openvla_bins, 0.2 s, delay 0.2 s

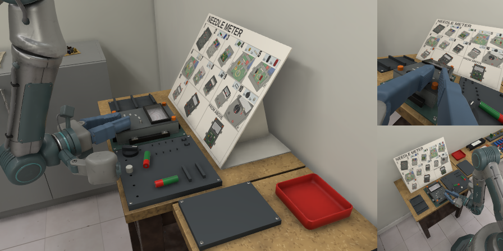R -163 -8 783, 73 -33 59, 68 39 -62, 14. Base. Camera 431, -3 -86 -50

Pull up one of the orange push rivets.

125 118 133 125 126 128 40 128 128 128
